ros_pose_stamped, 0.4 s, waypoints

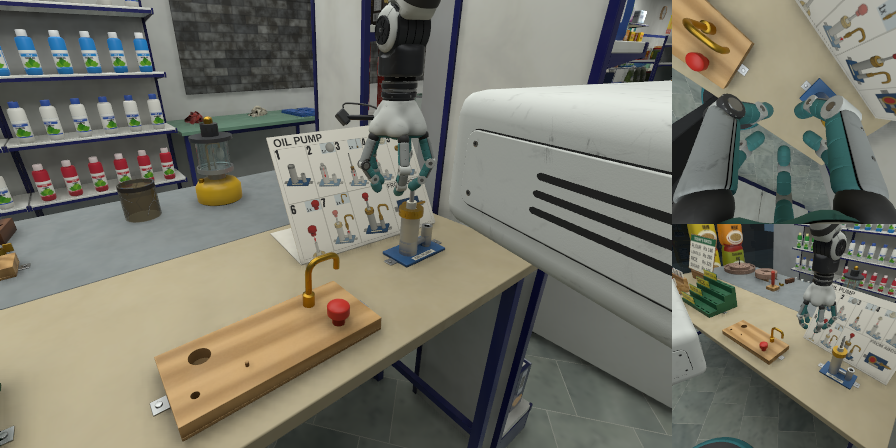R 546 42 213, 0 0 -100, 6 -100 0, 52, tips 0 -34 146, 32 -10 145, 20 27 146, -20 28 145, -32 -10 145. Camera -13 351 420, 86 -30 -42, -33 -94 -1
pose: {position: {x: 0.5455, y: 0.0417, z: 0.2128}, orientation: {x: 1.000, y: 0.031, z: 0.001, w: 0.001}}
gripper: {position: 0.0516}
thumb: {thumb_x: 0.0000, thumb_y: -0.0341, thumb_z: 0.1458}
index: {index_x: 0.0319, index_y: -0.0105, index_z: 0.1454}
middle: {middle_x: 0.0197, middle_y: 0.0267, middle_z: 0.1457}
ring: {ring_x: -0.0201, ring_y: 0.0276, ring_z: 0.1454}
little: {little_x: -0.0323, little_y: -0.0104, little_z: 0.1454}

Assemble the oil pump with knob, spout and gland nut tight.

pose: {position: {x: 0.4592, y: 0.1494, z: 0.1586}, orientation: {x: 0.977, y: 0.211, z: -0.003, w: -0.002}}
gripper: {position: 0.0541}
thumb: {thumb_x: 0.0000, thumb_y: -0.0351, thumb_z: 0.1470}
index: {index_x: 0.0337, index_y: -0.0106, index_z: 0.1468}
middle: {middle_x: 0.0205, middle_y: 0.0286, middle_z: 0.1466}
ring: {ring_x: -0.0211, ring_y: 0.0286, ring_z: 0.1465}
little: {little_x: -0.0333, little_y: -0.0104, little_z: 0.1465}
